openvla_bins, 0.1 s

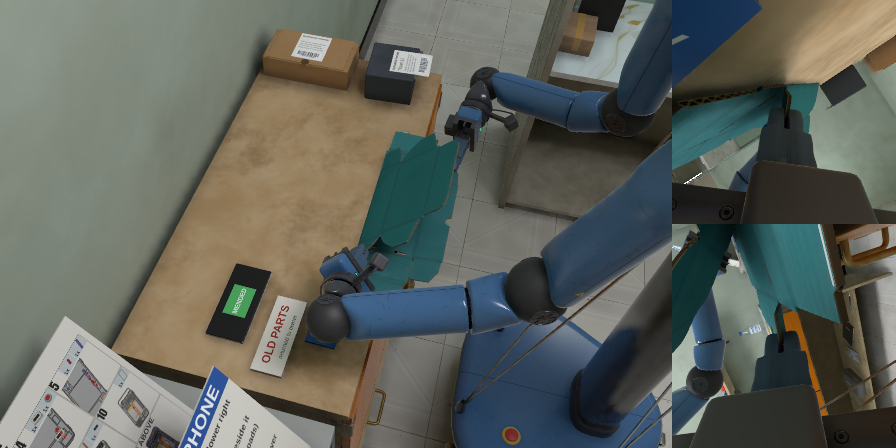R 245 -124 1377, -42 85 -32, 17 42 89, 2. L 43 56 1214, 24 -42 87, -55 -80 -23, 2. Base. Camera 1040, 1 -60 -80

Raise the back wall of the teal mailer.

127 127 128 118 141 120 0 127 128 128 128 141 109 1 128 128 128
